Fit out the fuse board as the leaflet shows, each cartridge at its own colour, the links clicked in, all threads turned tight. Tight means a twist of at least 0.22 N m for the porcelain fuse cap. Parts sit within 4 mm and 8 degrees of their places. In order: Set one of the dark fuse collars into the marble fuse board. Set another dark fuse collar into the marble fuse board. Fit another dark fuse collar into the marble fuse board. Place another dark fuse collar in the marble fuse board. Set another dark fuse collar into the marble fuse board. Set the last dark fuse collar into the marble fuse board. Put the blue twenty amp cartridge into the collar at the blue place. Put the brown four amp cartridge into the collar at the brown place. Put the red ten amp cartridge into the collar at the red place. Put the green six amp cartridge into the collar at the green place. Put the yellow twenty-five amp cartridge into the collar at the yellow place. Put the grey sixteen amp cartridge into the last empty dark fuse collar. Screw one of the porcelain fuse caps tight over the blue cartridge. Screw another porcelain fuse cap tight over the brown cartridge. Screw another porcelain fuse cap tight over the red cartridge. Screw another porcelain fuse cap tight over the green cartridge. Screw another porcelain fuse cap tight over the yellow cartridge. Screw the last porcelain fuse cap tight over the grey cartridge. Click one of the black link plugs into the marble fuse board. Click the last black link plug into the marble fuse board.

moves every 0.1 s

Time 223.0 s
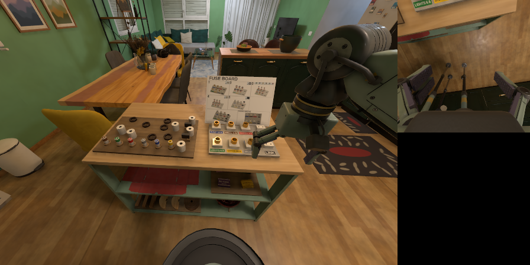C541 R554570307500600500597500475120e584540228 E514541

hold
Re503505503
Re507512508
hold
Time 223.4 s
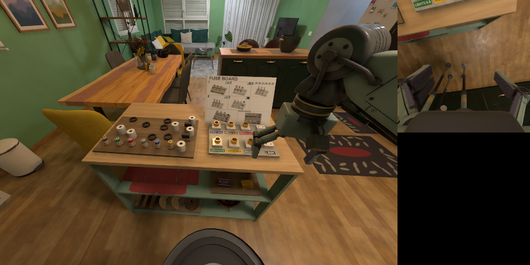C541 R554570307500600500597500475120e585542229 E514541

hold
hold
hold
B506503504
B517509511
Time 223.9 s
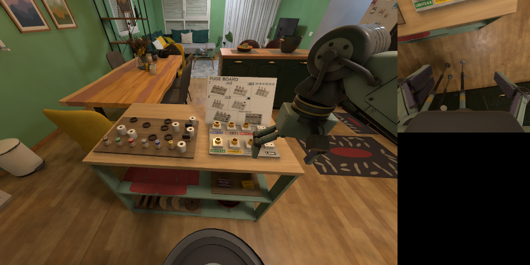C541 R554570307500600500597500475120e586543229 E514541

B531517520
B543524527
B551529532
B554530534
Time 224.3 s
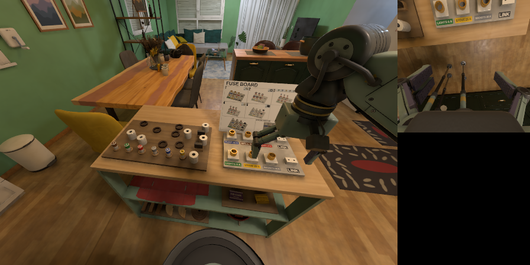C541 R554570307500600500597500475120e587543225 E514541

B554530535
B550528532
B541523526
B530517519
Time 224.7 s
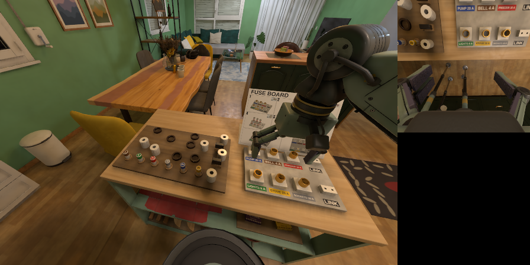C541 R554570307500600500597500475120e587543227 E514541

B515509511
hold
hold
hold
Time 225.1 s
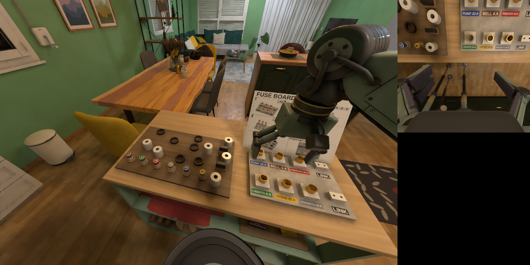C541 R554570307500600500597500475120e586543230 E514541

hold
hold
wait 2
E492507
E473525
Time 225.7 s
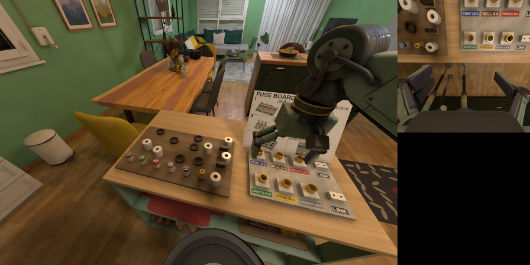C541 R554570308500600500597500476120e586543230 E514542

E452544
E444551
E457539
hold
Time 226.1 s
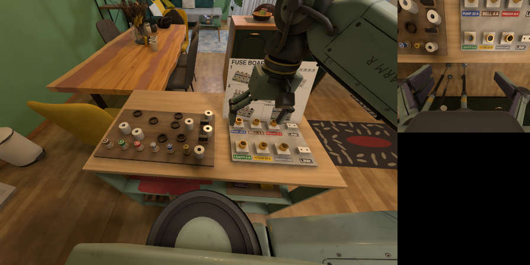C551 R538567319500600500600500495120e584540249 E503552

hold
hold
hold
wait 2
R493503503500500500460
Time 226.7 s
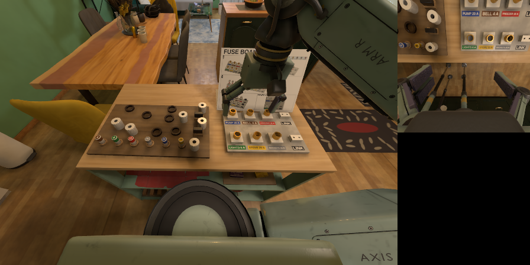C553 R535566321500600500600500498120e583539253 E501553

R484508507500500500460
R470515514500500500460
R458521519500500500460e491489533
R449525523500500500460e487486542
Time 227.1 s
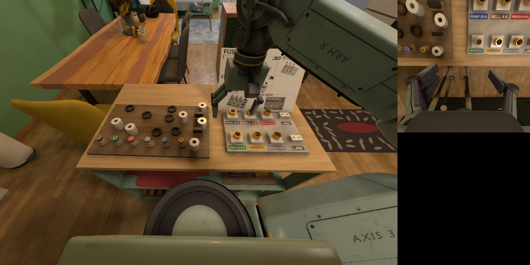C553 R527570325500600500600500498103e581537262 E501553

R446527525500500500462e484489549
R445527525e484504560
R444527525e480508561
R443528526e476515564
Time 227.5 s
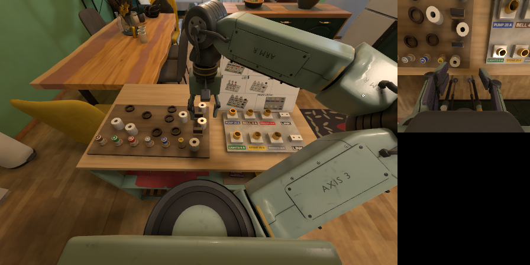C553 R502583336501600499600499498062e574536285 E501553

R445528525e472516560
R447531524
R453532522
R463531517
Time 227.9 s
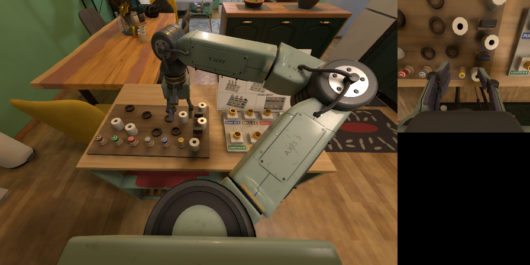C553 R481595346501600499600499498060e561540307 E501553

R473529512
R484525508
R491520505
R496514502
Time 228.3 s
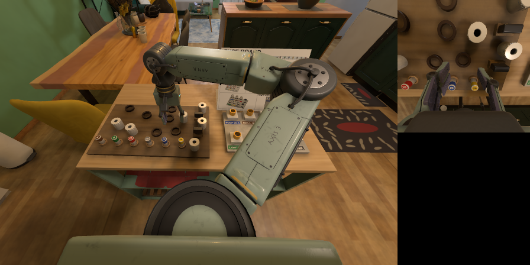C553 R473606350501600499600499498060e555544315 E501553

R498509500
R499505500
hold
R500501500
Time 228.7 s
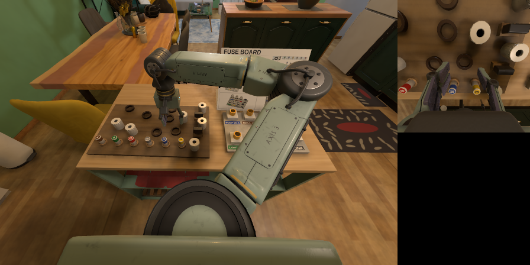C553 R472608350500600500600500498060e555545316 E501553

hold
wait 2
R501506501
R502515502
R502526501
